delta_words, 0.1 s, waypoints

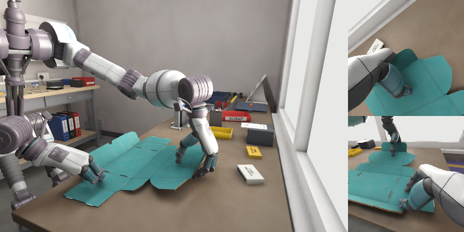R -256 344 549, 22 83 51, 92 0 -39, 16, tips 27 31 153, 24 81 153, 9 54 91. L 47 324 583, -46 87 20, -80 -50 33, 46, tips 21 -25 153, 30 -92 155, 6 -91 154. Base. Camera 364, 0 26 97, 100 0 0

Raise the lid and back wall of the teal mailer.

R right 1 down 14 away 2 tipaway 0 open 5t495497501i499506501m500500500 L left 31 up 70 away 11 tipaway 0 open 12t500506500i500494500m500495500 B500500500
